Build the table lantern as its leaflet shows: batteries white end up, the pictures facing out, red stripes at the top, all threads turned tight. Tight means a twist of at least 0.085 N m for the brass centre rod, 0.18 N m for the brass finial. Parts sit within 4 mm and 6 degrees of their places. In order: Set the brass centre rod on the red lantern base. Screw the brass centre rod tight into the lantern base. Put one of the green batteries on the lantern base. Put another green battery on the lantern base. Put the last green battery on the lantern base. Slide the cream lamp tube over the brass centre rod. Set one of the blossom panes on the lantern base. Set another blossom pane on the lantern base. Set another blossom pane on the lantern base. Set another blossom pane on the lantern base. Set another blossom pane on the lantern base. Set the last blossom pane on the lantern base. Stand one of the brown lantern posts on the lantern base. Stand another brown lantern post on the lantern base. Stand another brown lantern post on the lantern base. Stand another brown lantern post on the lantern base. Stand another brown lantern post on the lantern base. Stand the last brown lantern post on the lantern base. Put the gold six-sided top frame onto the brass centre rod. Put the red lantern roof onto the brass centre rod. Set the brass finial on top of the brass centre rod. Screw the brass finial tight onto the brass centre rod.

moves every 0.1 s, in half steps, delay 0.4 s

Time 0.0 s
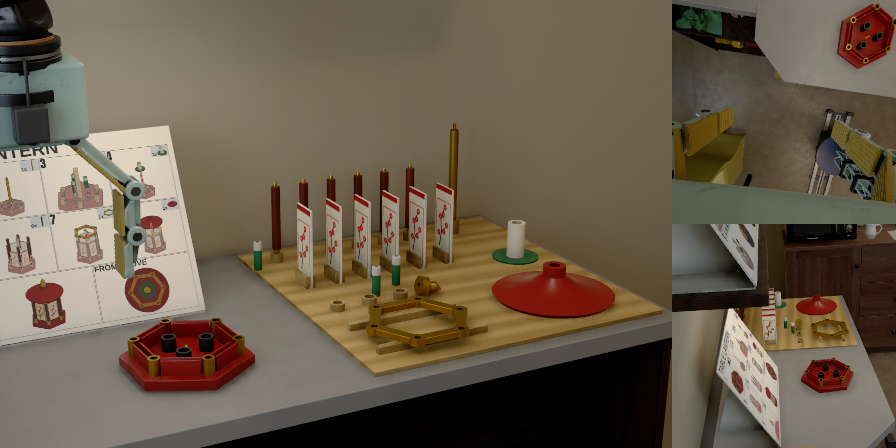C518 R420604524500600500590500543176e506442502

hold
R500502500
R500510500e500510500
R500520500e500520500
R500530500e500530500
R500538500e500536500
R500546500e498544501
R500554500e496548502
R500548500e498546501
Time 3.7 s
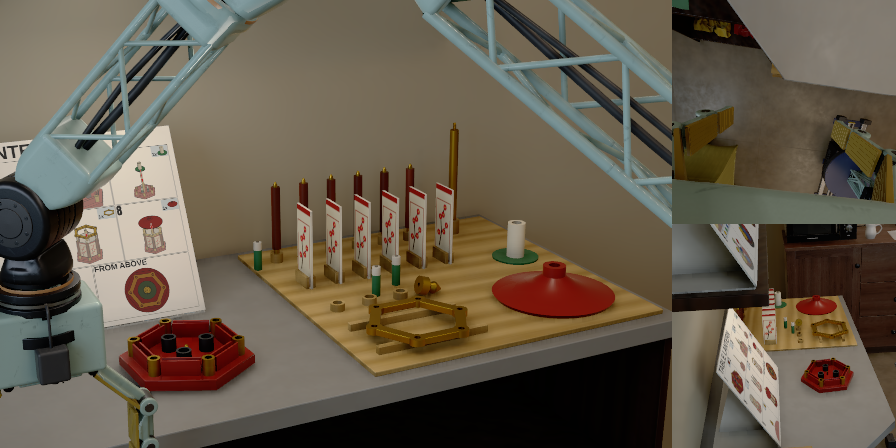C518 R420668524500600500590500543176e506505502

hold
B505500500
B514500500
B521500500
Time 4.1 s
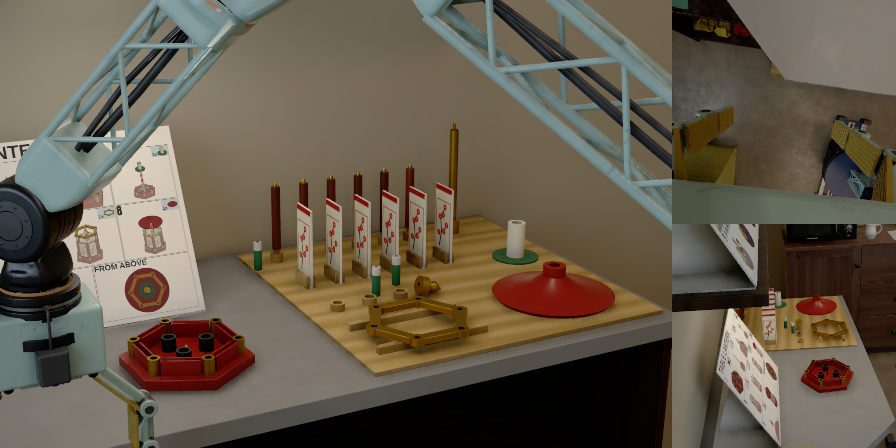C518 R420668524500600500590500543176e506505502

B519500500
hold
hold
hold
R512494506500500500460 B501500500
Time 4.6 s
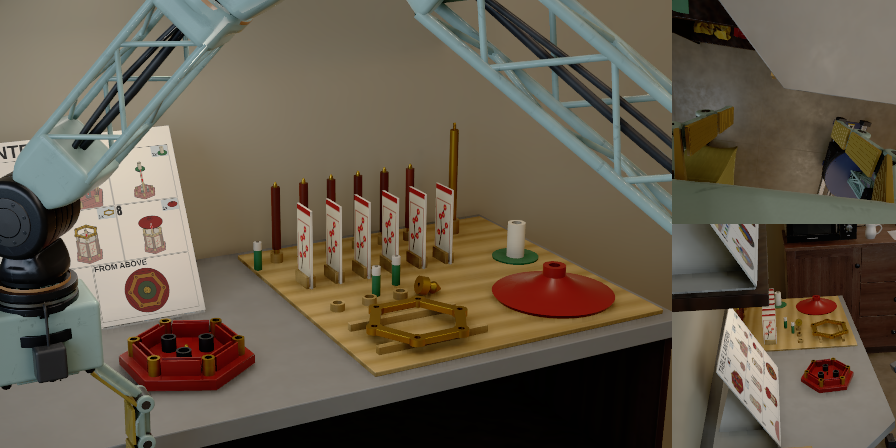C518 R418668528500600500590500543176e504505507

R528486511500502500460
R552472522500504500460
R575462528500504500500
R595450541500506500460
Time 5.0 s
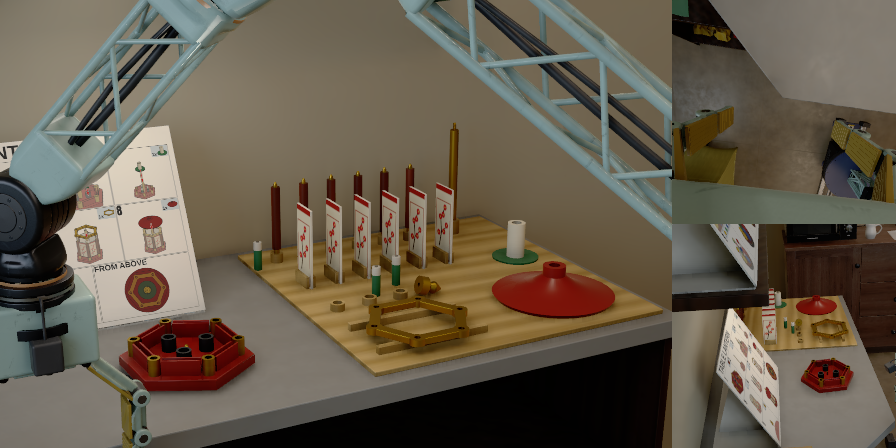C518 R417668530500600500590500543176e503505509

R606448551499506498460
R612448558498506496460
R611450565500508496460
R606456574500508496460
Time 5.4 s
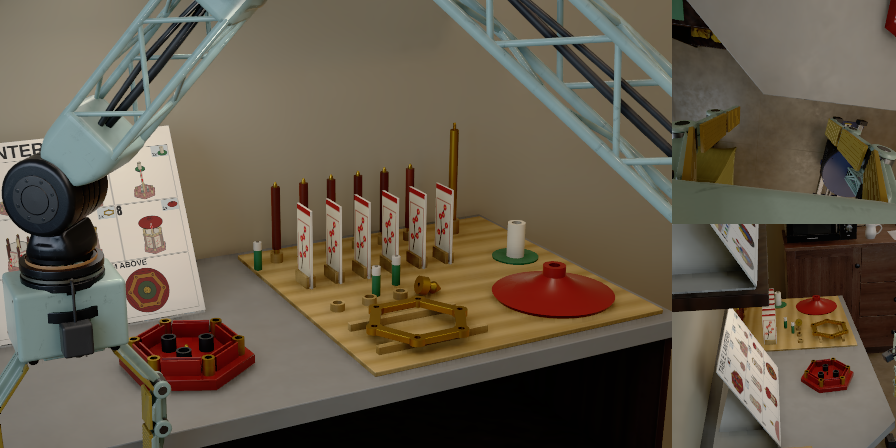C518 R429662536499600500591501541145e514494512

R602460580499508494460
R599466588499508494460
R597468591502510495470
R591472598502510495500
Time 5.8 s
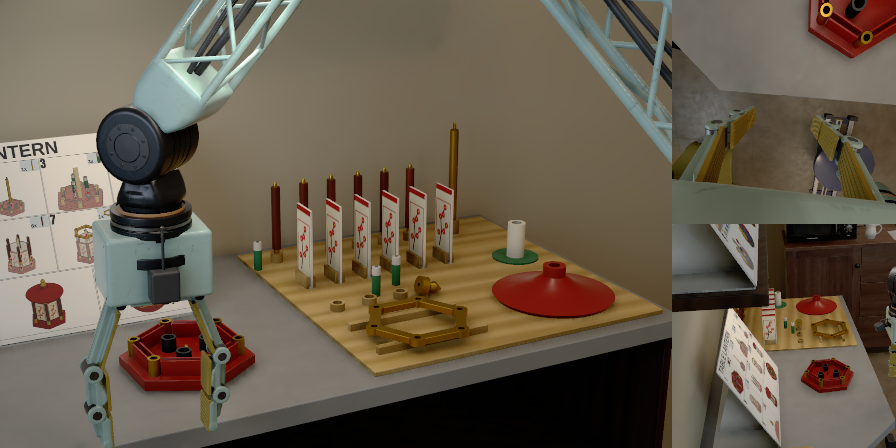C518 R452651548498600500593502536096e532481518

R588476602502508495500
R586480606502508495500
R587478605502508495500
R586478606502510495500
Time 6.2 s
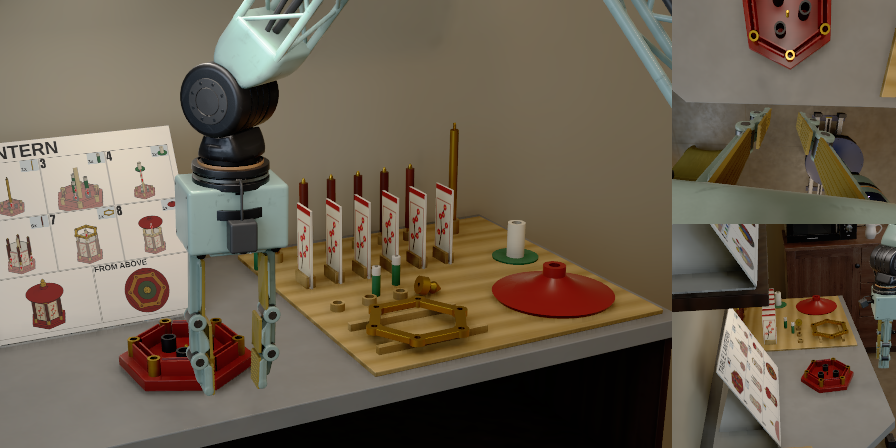C518 R472644566498600499595502530044e546475526

R587478605503510496500
R585478604503508496500
R587478605503508496500
R586478606503510496500
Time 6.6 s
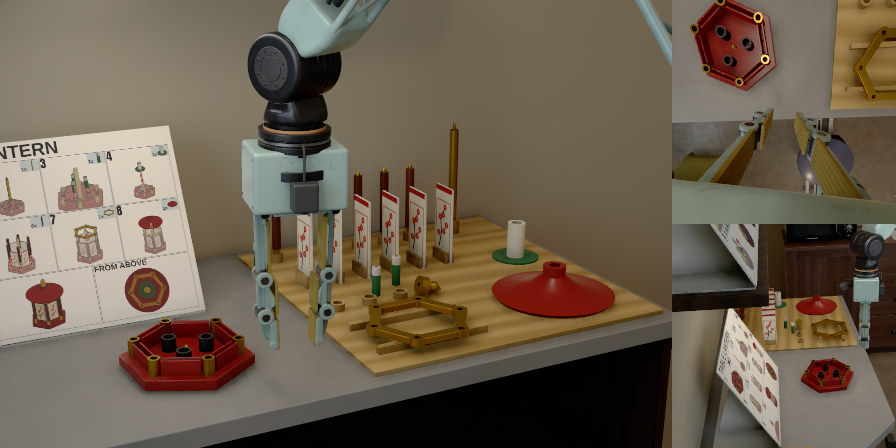C518 R487640585498600499597502525044e555473534

R588478606503510496500
R587478605505508496500
R588480606505508496500
R586480606503508496500
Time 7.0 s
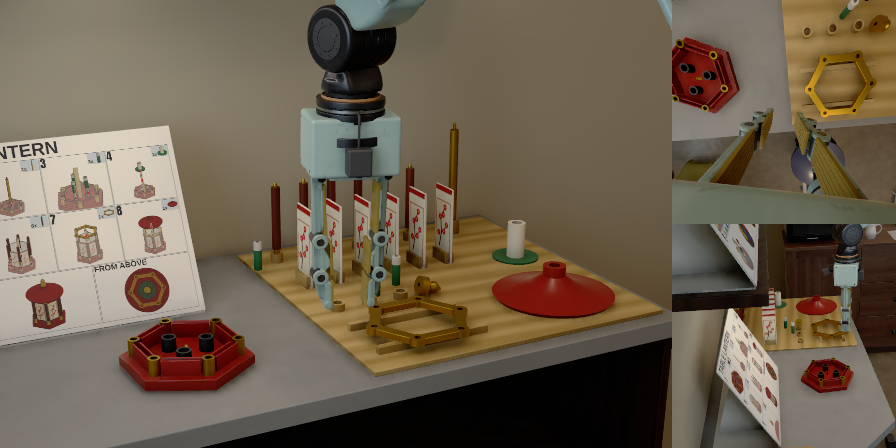C518 R507635609498600498598502518044e568472545

R586480607503510496500
R587478605503510496500
R586478603503510496500
R587480605503508496500
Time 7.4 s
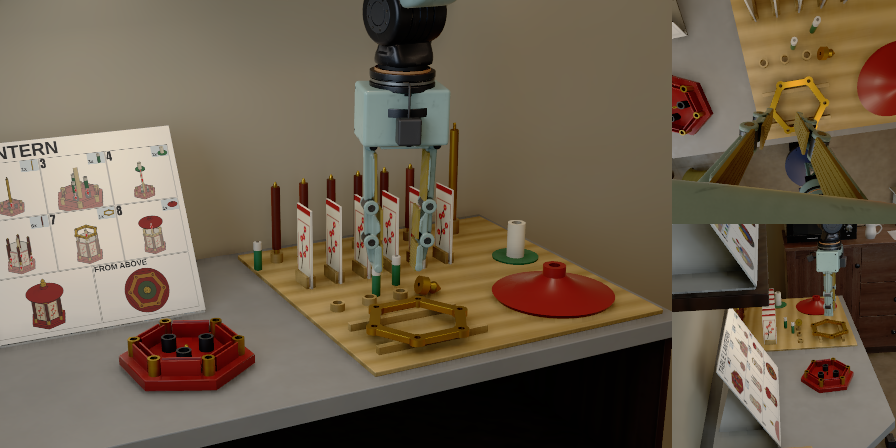C518 R525630630498600499599502512044e578473554

R586480606505508496500
R588478606505508496500
R586480606503510496500
R584482611504510498500
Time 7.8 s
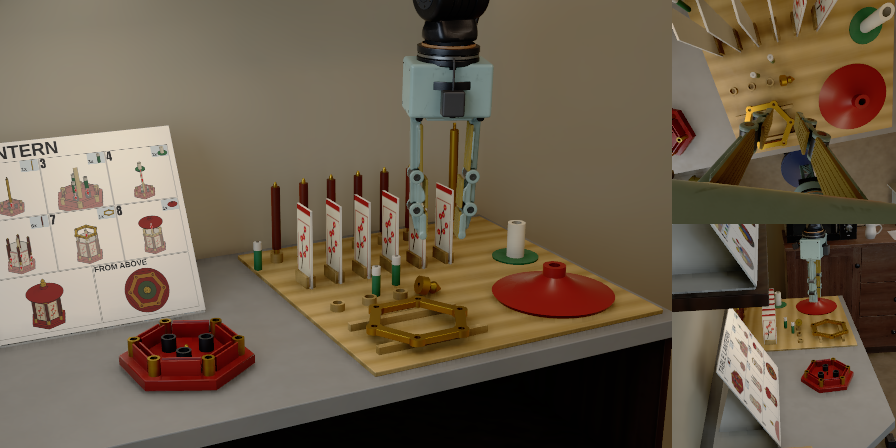C518 R543626651498600498600502506044e586477565

R574490613504508498500
R554502623504508498500
R530520628503508496500
R492542623505506496500
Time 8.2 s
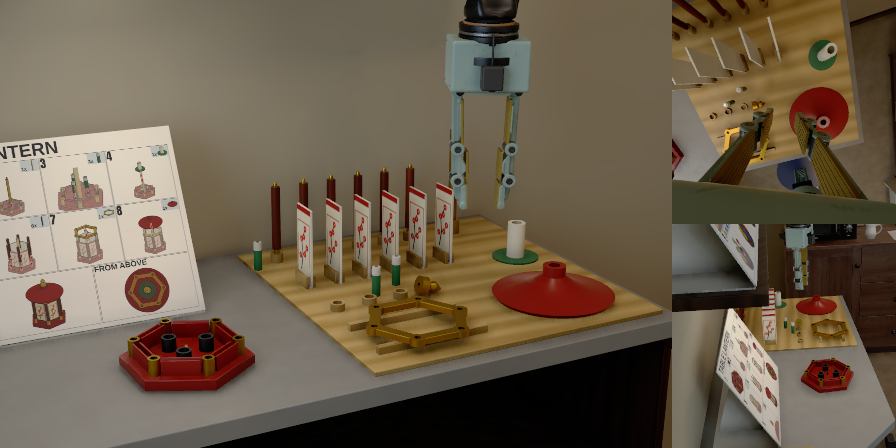C518 R560621673499600498600501499044e594483576

R458558613505504497500
R434566602
R428568596
R436560590506502499500
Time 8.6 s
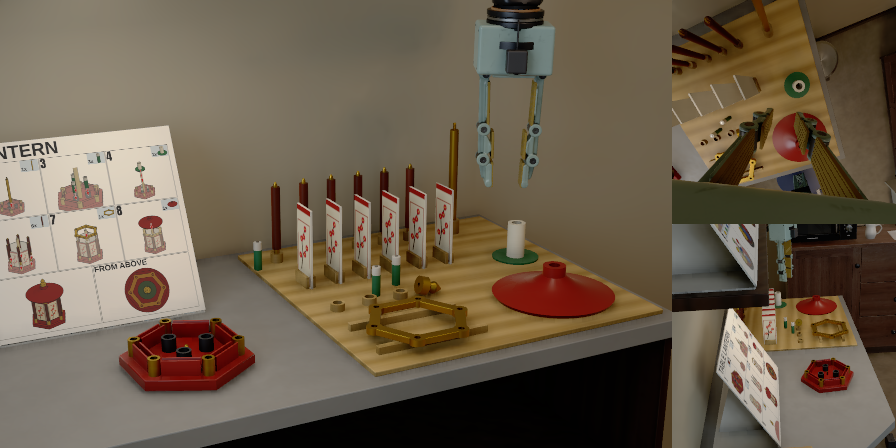C518 R570622698499600497600501494044e596499595

R454550586
R474532567
R488518545
R496506524
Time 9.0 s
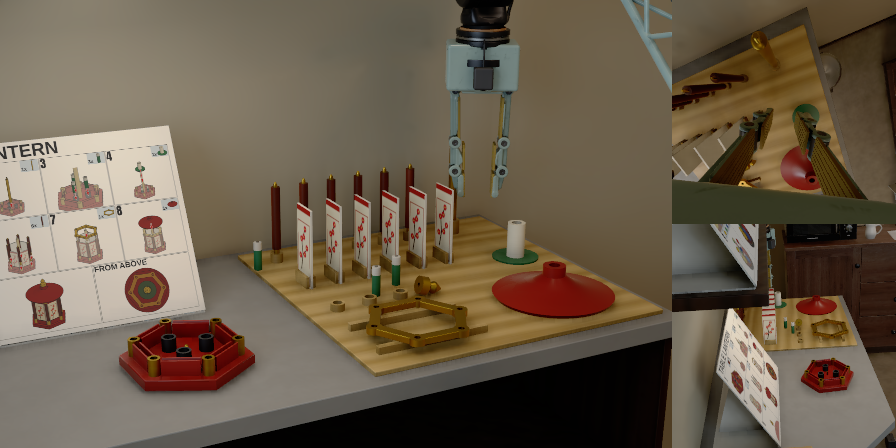C518 R557634718500600497600500492044e586524612

hold
hold
hold
hold
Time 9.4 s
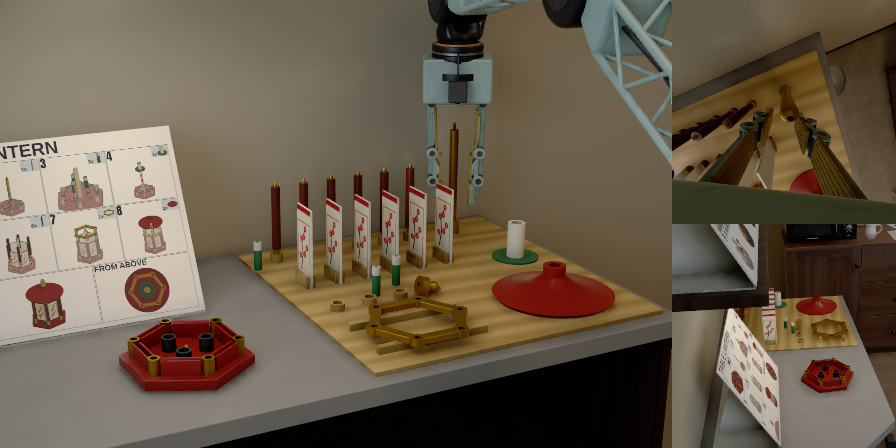C518 R553640730501600498600499492044e584538619

hold
R500502509500500500486
R500502520
R502506537
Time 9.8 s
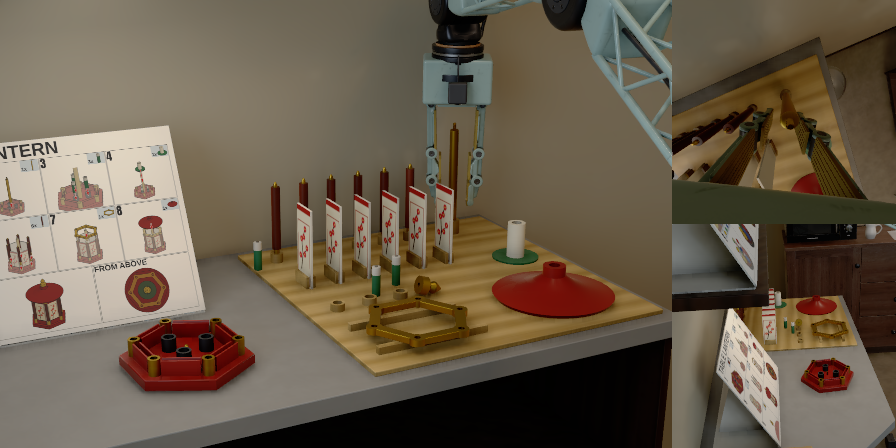C518 R552640731500600500600500492044e584536619

R504508545
R503512543
R502508528
R502504514
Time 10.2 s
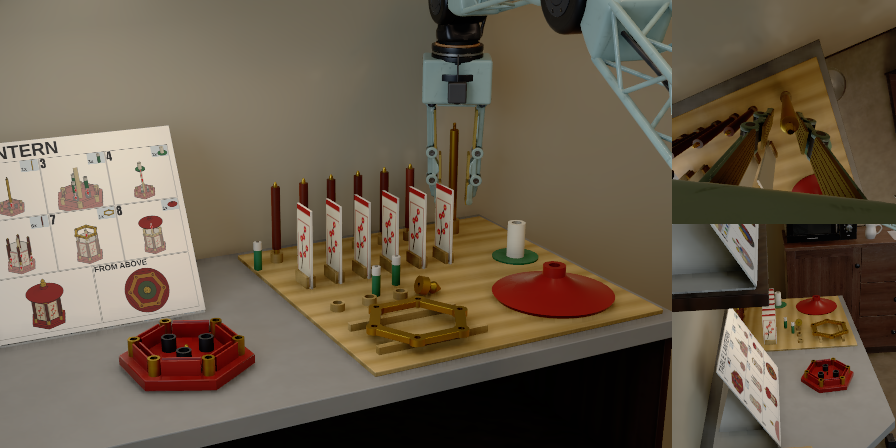C518 R552640733500600500600500492036e584539620

hold
hold
hold
R498498501500500500470
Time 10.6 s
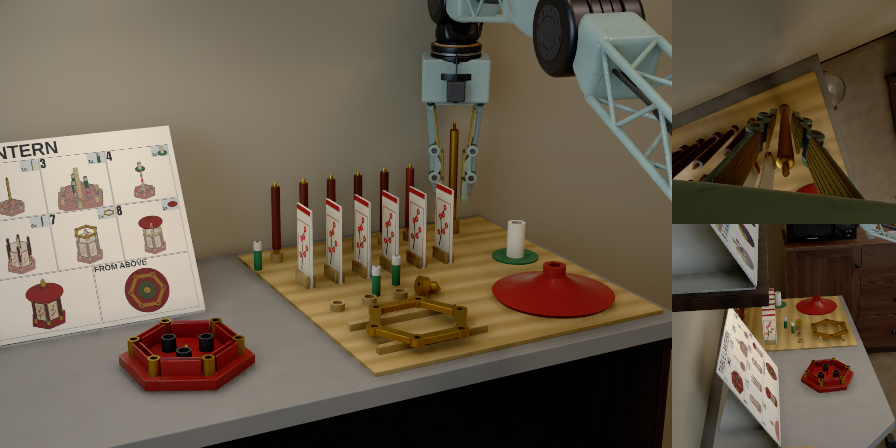C518 R553641741500600499600500492030e584556627

hold
R500500500
hold
hold
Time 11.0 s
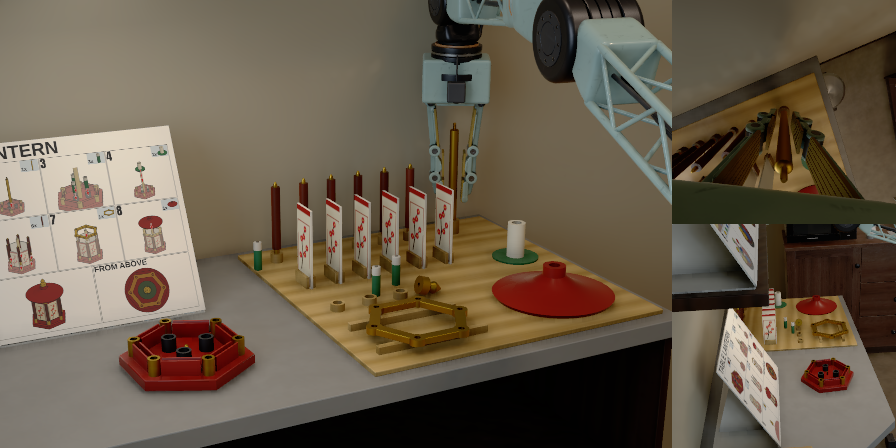C518 R553642741500600500600500492030e584556627

hold
hold
hold
hold
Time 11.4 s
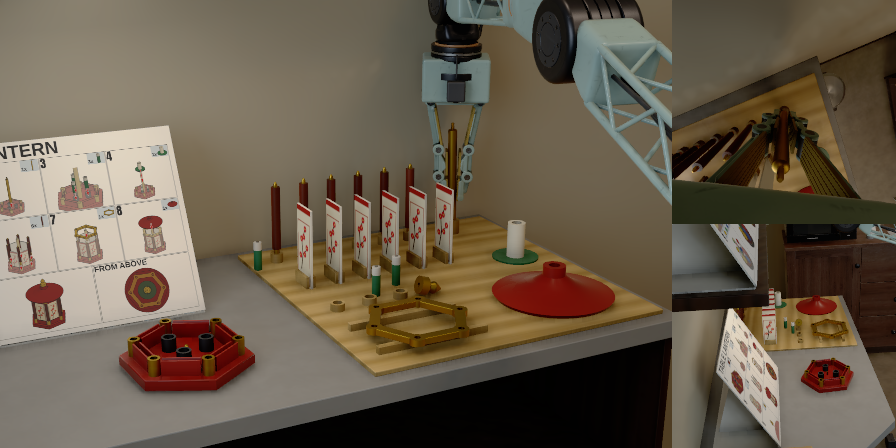C518 R553641741500600500600500492015e584556627

R500494500
R500484500
R500468500
R500460496500498500500
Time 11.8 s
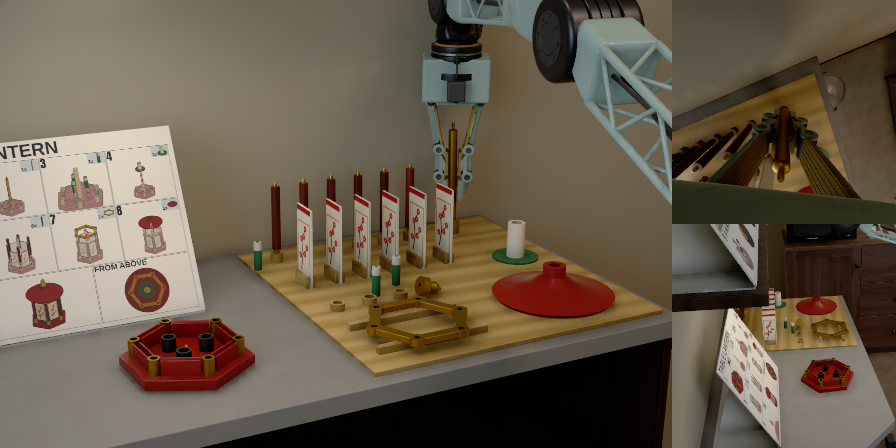C518 R553641741500600500600500492015e584556627

R506464480500492500500
R512478461500484500500
R516484450500480500500
R519488438500476500500
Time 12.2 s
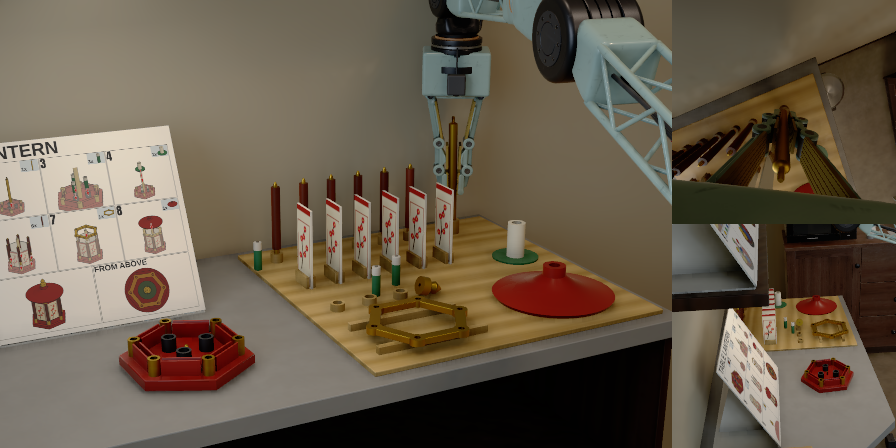C518 R553637741500600500600500492015e584556627

R524490424500472500500
R525492417500470500500
R522492406498462501500
R517492390497452499500
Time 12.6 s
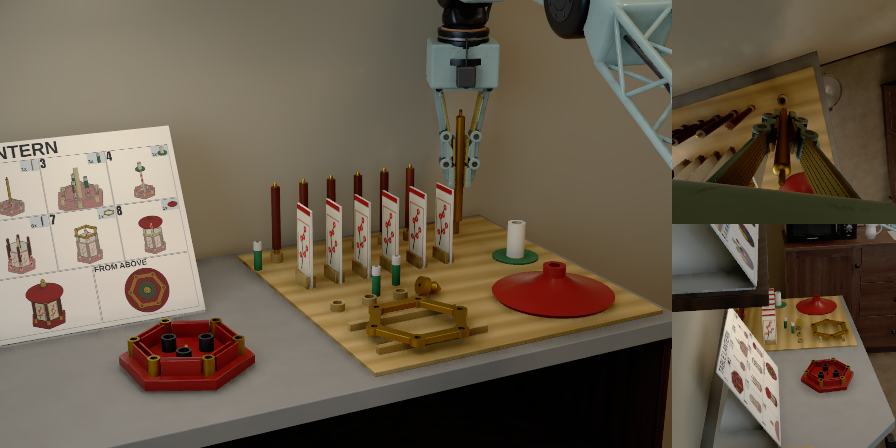C518 R556633731500600500600500506015e586534618

R502490379496440497500
R481488376496430497500
R455490382494422496500
R435490387494418496500
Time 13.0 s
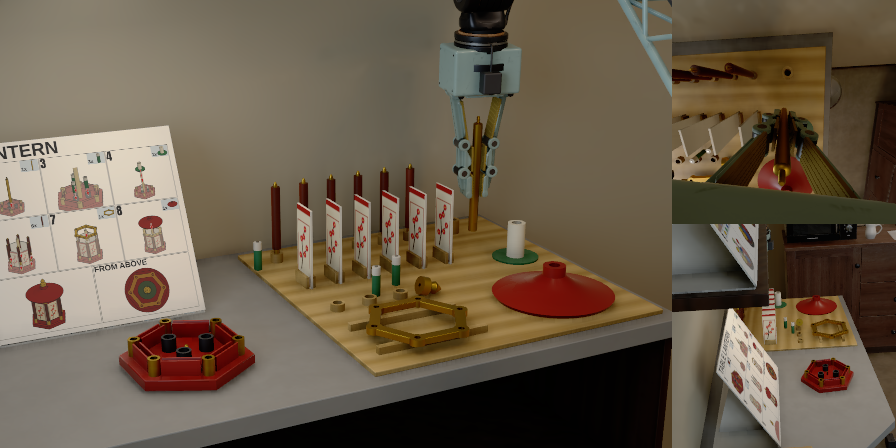C518 R561633712499600502594500533015e591509602

R421490398494418496500
R411490405495418498500
R405490412496418500500
R402490414496416500500
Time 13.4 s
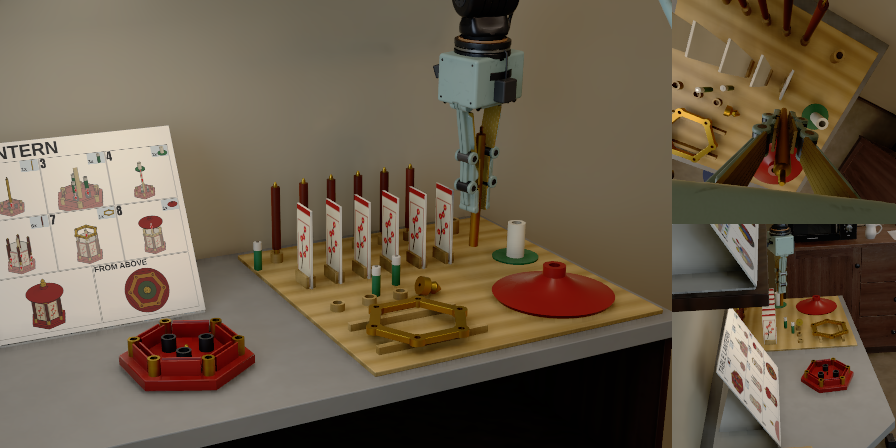C518 R553631687500600502563498577015e588492585

R400490415496416500500
R400490415496416500500
R400490415496418502500
R400490415496418502500
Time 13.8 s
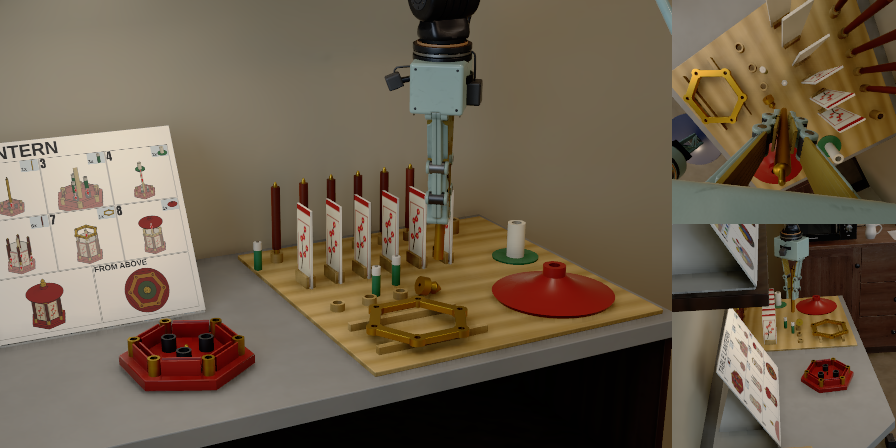C518 R535629668501600502508498600015e579485574

R397492418496418502500
R396492421496418502500
R392496423496418502500
R391496425496418502500
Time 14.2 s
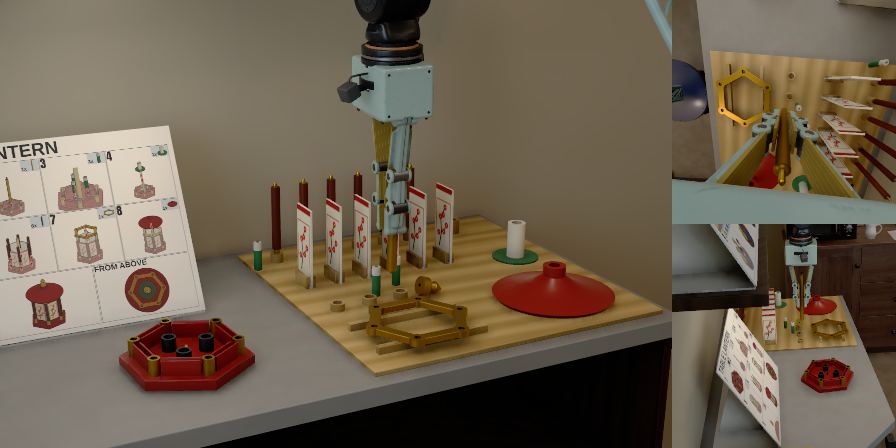C518 R515627650501600502450499587015e569482563

R391498428498420501500
R389498429498420501500
R385500431498422501500
R385500435497422504500
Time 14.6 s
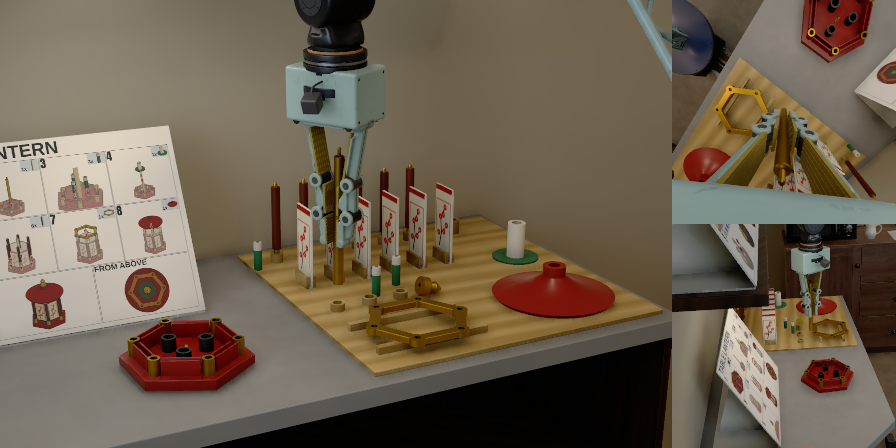C518 R494626633501600501410500544015e559481555

R388502436497422504500
R388502436497422504500
R397512441499430503500
R415528452499442503500
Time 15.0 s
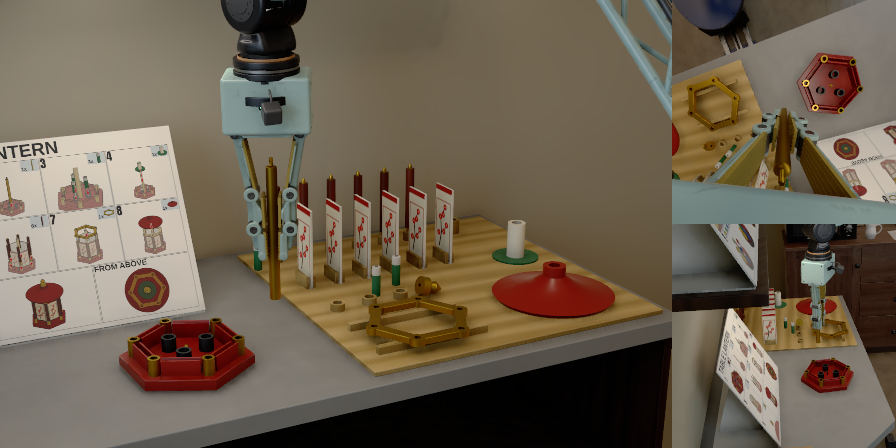C518 R471626618501600501401502488015e547484548

R443538469500462504500
R472534487498482505500
R492524497
R499510503499500503500
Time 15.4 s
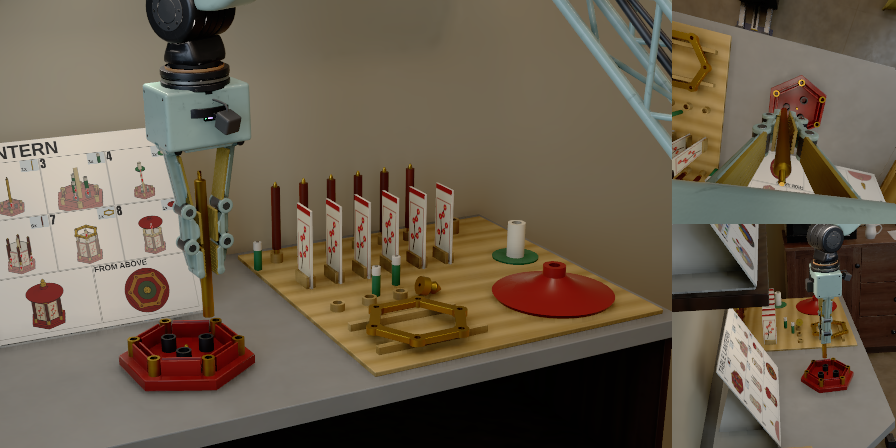C518 R451629606502600501419502441015e534490544

hold
hold
hold
hold
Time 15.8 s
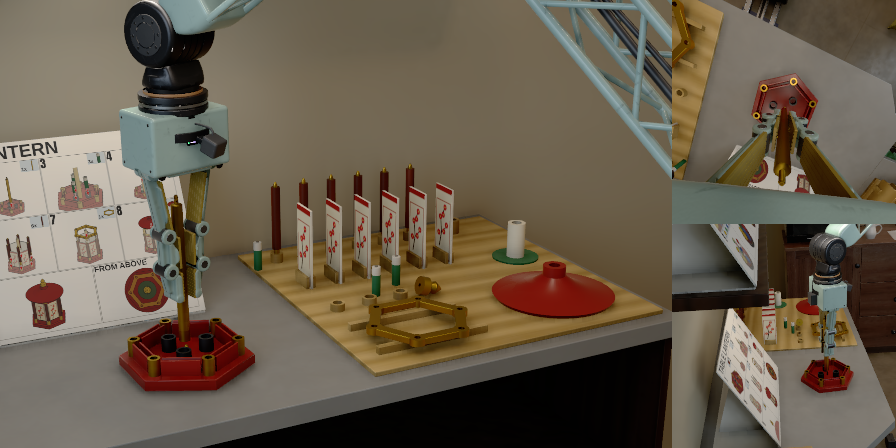C518 R447634604500600500424500435015e532493544

hold
R503502496503500501500
R506504493
R504502494504500503500
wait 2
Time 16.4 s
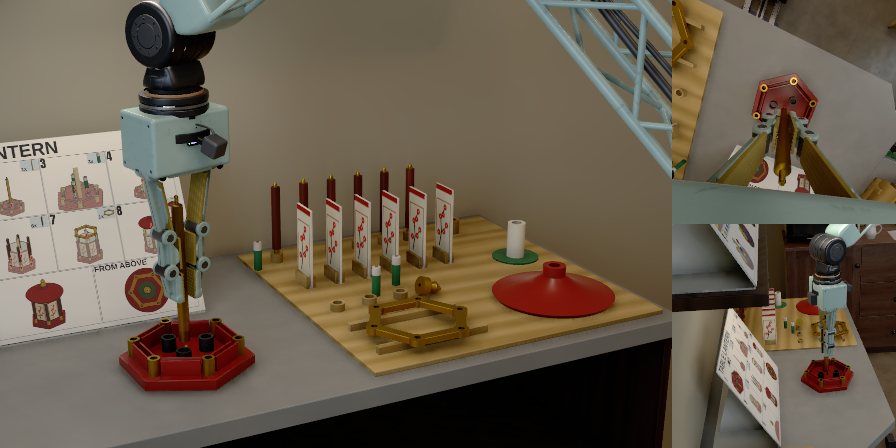C518 R447634604500600501424500435015e532493544

R500500500
hold
hold
hold
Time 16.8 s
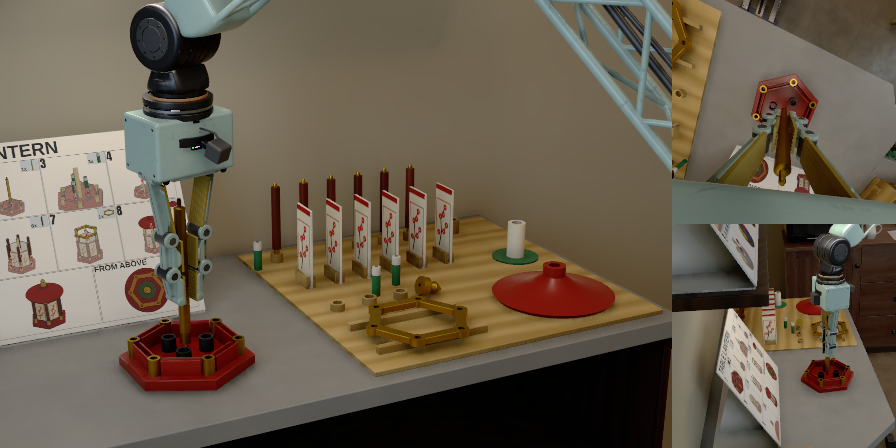C518 R448634603498600502424500435015e533491543

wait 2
R500502500
R500508500
R500512500
R500512500
R502510499
R502508499
R500506500
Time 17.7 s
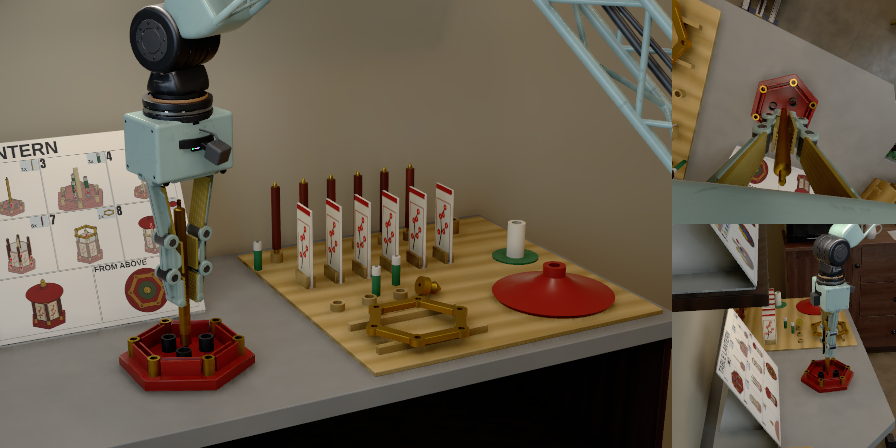C518 R448636603498600502424500435015e532492543

R500498500
hold
hold
hold
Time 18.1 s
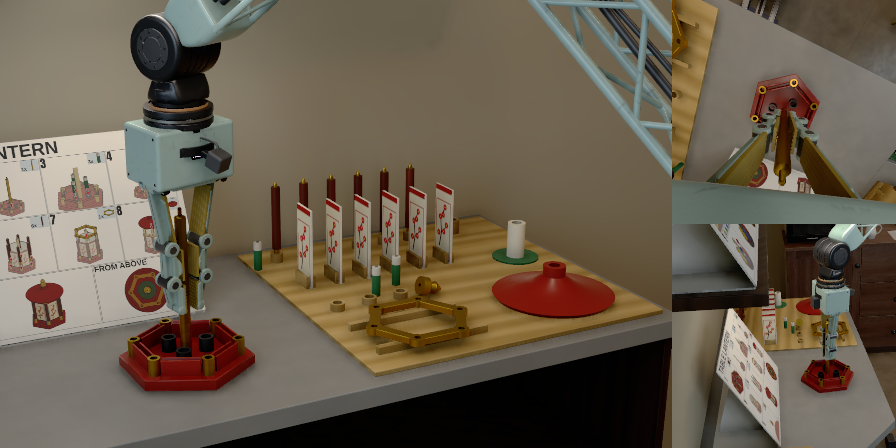C518 R448638603498600502424500435015e532492543

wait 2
R500498500500506500500
R500498500500534500500
R500500500498564501500
R500500500498582501500
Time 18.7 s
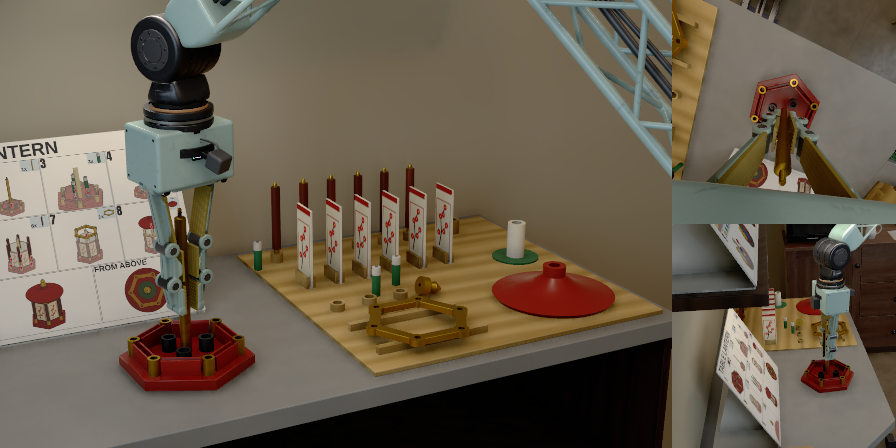C518 R448638603498600502424500435015e532492543

R500500500499584503500
R503498501499584503500
R503498501499584503500
R503500501499586503500
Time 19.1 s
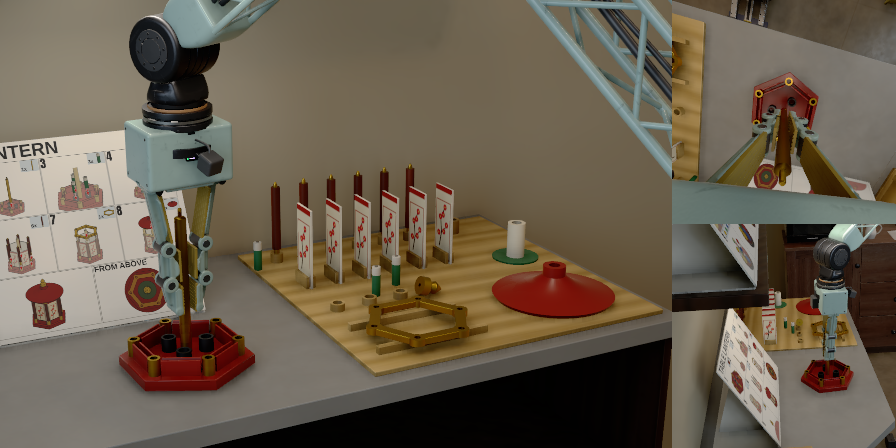C518 R447638603499600502408500461015e531493543

R504500500499586503500
R504500500499584503500
R506500499499584503500
R506500499499584503500
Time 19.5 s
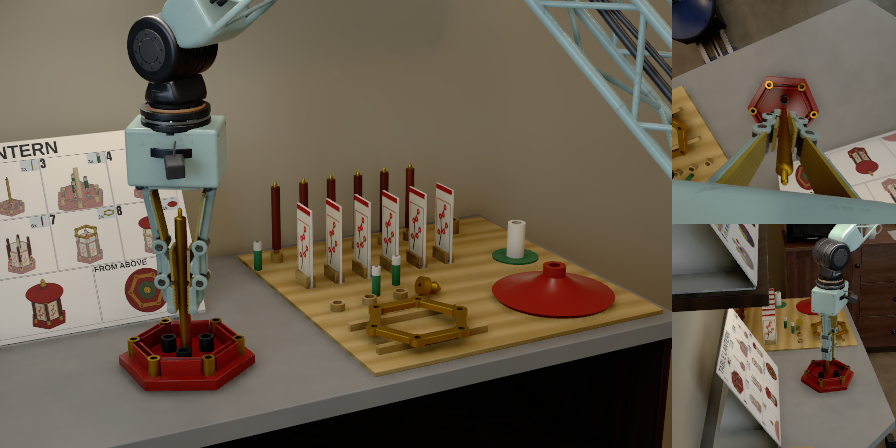C518 R447638603499600502402499521015e531493543

R507500501499584503500
R506500499499584503500
R506502499499586503500
R505500497499586503500
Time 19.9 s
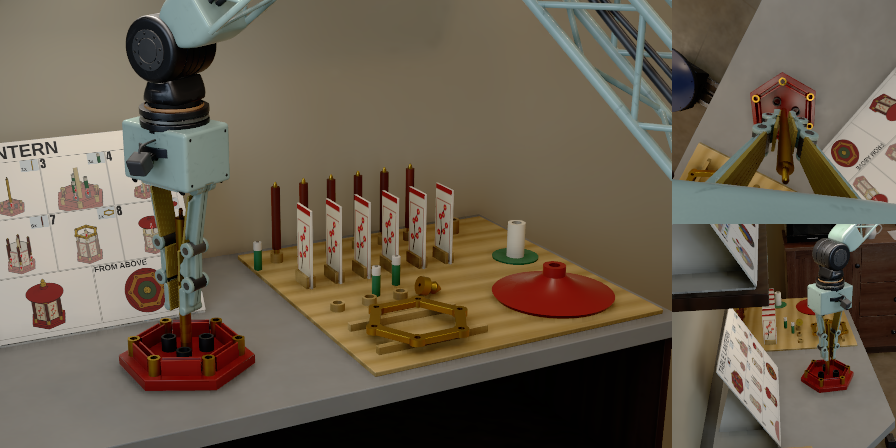C518 R447638603499600502433498574015e531493543

R505500497498584501500
R505502496498584501500
R503500496499584503500
R502500495499584503500
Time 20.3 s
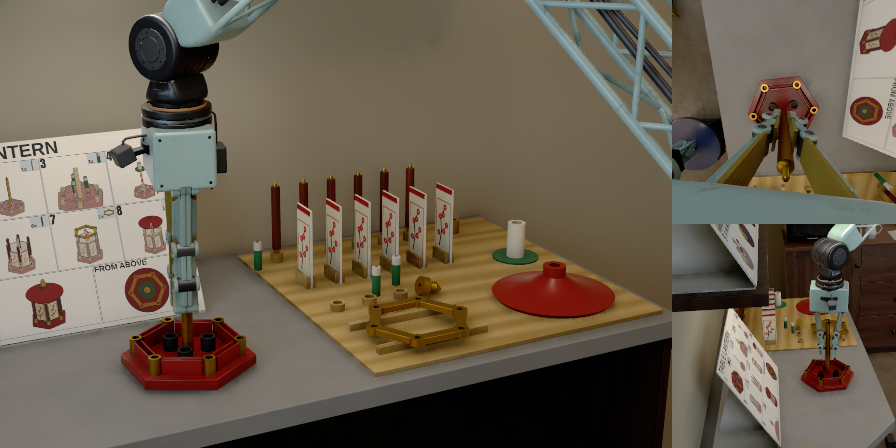C518 R447638604498600502488498599015e532492544

R502500495498584501500
R502500495498584501500
R502500495496584502500
R499500494496584502500
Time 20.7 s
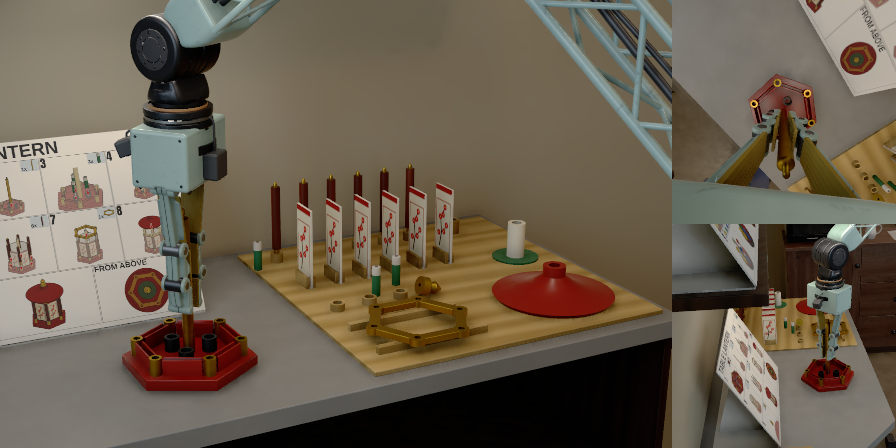C518 R448638604498600502548499588015e532492544

R499500494496584502500
R499500494497584504500
R499500494497586504500
R497500495497584504500
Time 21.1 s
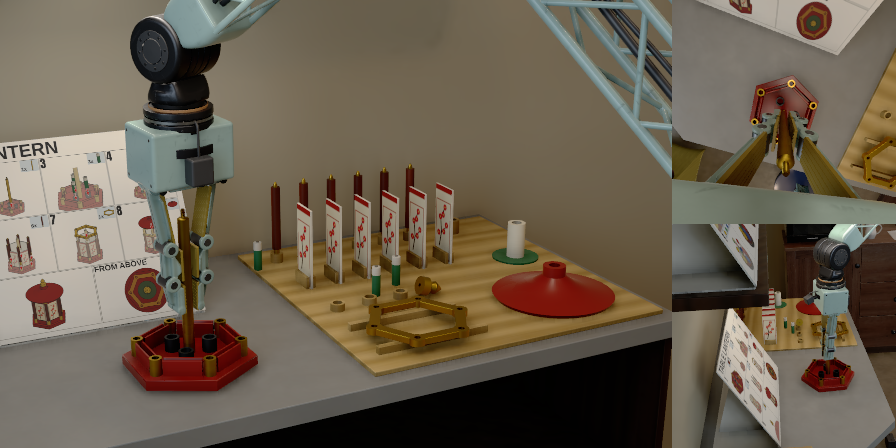C518 R448638604499600503590500544015e531492544

R497500493497584504500
R497500493498584505500
R496500495498584505500
R496500495498584505500
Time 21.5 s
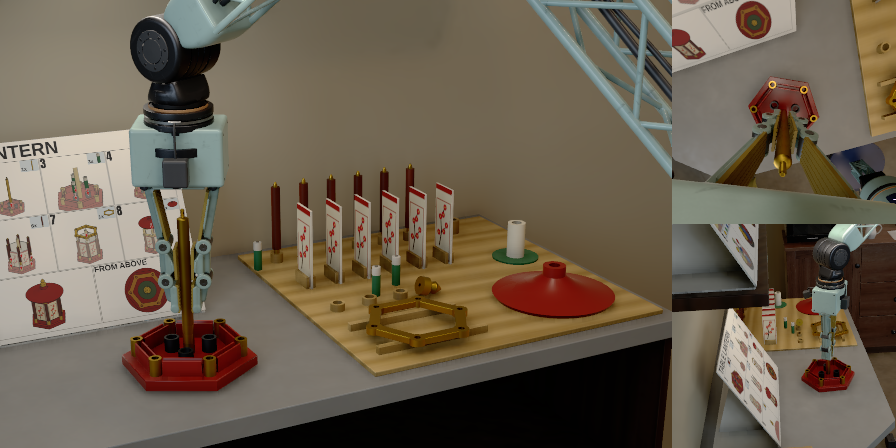C518 R448638604499600503600501492015e531492544

R496500495498584505500
R496500495499584507500
R495500498499584507500
R495500498501584506500
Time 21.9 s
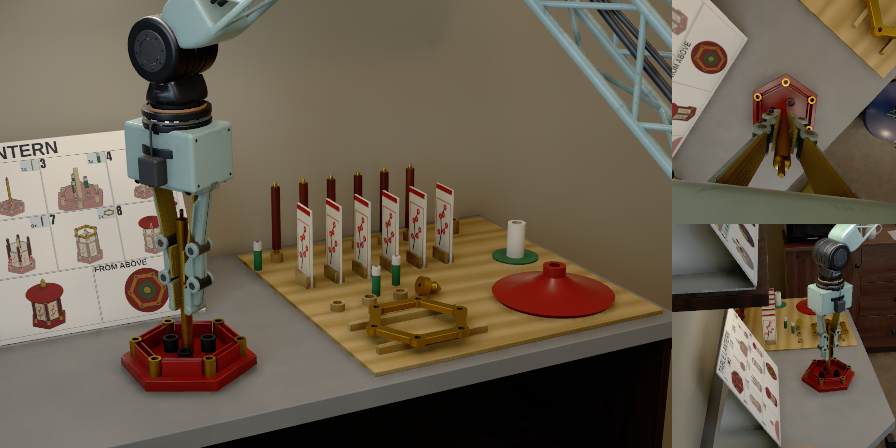C518 R448638604501600503572501431015e531493544

R495500498501584506500
R495500498501584506500
R496500500500574504500
R496500500502544504500
